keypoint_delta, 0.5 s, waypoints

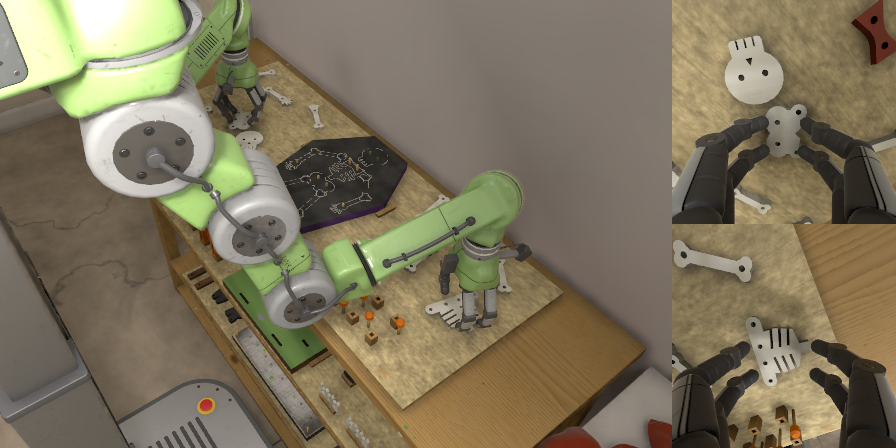R 235 843 619, 0 100 0, 20 0 -98, 67, tips 18 -45 147, 18 38 147, -18 38 147, -18 -39 147. L -209 856 1181, 0 100 0, -99 0 16, 34, tips 18 25 147, 18 -25 147, -18 -25 146, -18 25 146. Base. Camera 893, 1 72 69, 100 -2 0

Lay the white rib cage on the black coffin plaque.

R502509497476500489522501515t500504500i500503500m500503500r500497500 L500500500496500501505500499i500500500m500500500r500500500 B500500500
